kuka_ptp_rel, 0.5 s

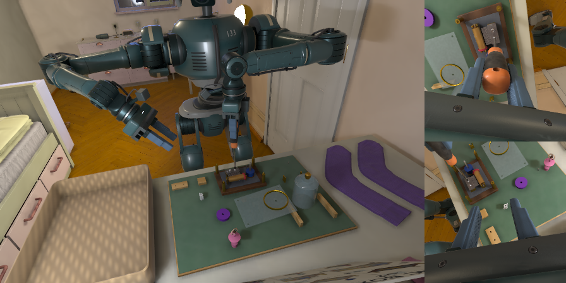R joints 88 80 -93 120 -62 49 -46, 411 -214 231, 22 69 -69, 95 -31 0, 41. L joints 93 15 -92 105 -87 88 -28, 373 -10 201, 0 0 -100, -88 47 0, 30. Torso joints 406. Base. Camera 993 -201 590, -82 15 -55, 23 97 -7

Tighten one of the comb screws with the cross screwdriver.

L: PTP_REL {A1 -0.96, A2 -0.21, A3 1.00, A4 -0.65, A5 -0.54, A6 1.03, A7 -57.90}
L: GRIP(0.0)
